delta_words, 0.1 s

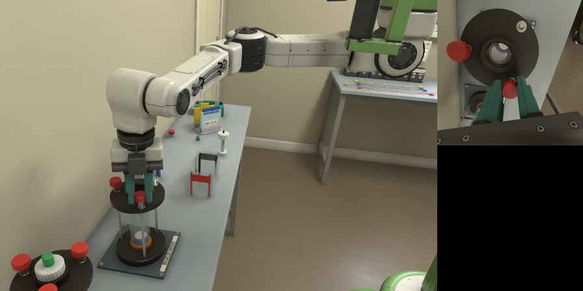R -142 416 558, -1 100 0, 98 1 19, 25. Base. Camera 619, 2 46 89, 100 -5 0

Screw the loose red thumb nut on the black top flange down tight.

R left 2 up 1 cw 31 close 4 B500500500
